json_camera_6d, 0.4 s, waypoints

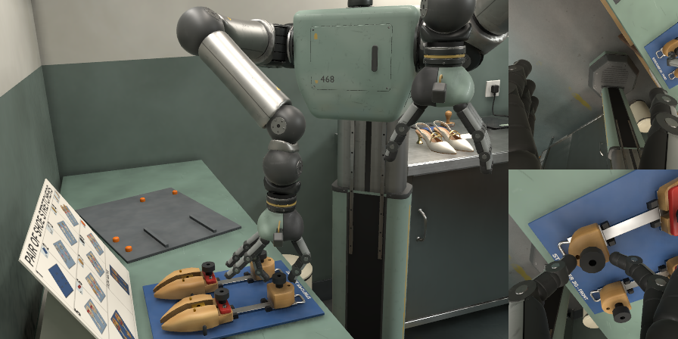R 50 216 1020, -2 96 28, -100 -2 2, 37, tips 0 -28 145, 23 101 131, 0 26 147, -23 102 129. L 298 -21 808, 4 96 29, -89 -10 44, 126, tips 0 76 145, 23 -74 147, 0 -74 147, -23 -74 147. Base. Camera 1429, -4 -96 -29
{"right": {"position": [0.050, 0.216, 1.020], "rotation": [-0.026, 0.284, -0.959, -0.999, -0.025, 0.020], "gripper": 0.037, "thumb": [0.000, -0.028, 0.145], "index": [0.023, 0.101, 0.131], "middle": [0.000, 0.026, 0.147], "ring": [-0.023, 0.102, 0.129]}, "left": {"position": [0.298, -0.021, 0.808], "rotation": [-0.453, 0.275, -0.848, -0.890, -0.096, 0.445], "gripper": 0.126, "thumb": [0.000, 0.076, 0.145], "index": [0.023, -0.074, 0.147], "middle": [0.000, -0.074, 0.147], "ring": [-0.023, -0.074, 0.147]}, "base": [0.000, 0.000, 0.000]}

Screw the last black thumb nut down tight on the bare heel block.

{"right": {"position": [0.050, 0.216, 1.020], "rotation": [0.638, 0.191, -0.746, -0.770, 0.151, -0.620], "gripper": 0.027, "thumb": [0.000, -0.023, 0.145], "index": [0.023, 0.103, 0.128], "middle": [0.000, 0.020, 0.147], "ring": [-0.023, 0.102, 0.130]}, "left": {"position": [0.298, -0.022, 0.808], "rotation": [-0.453, 0.274, -0.848, -0.890, -0.095, 0.445], "gripper": 0.126, "thumb": [0.000, 0.076, 0.145], "index": [0.023, -0.074, 0.147], "middle": [0.000, -0.074, 0.147], "ring": [-0.023, -0.074, 0.147]}, "base": [0.000, 0.000, 0.000]}
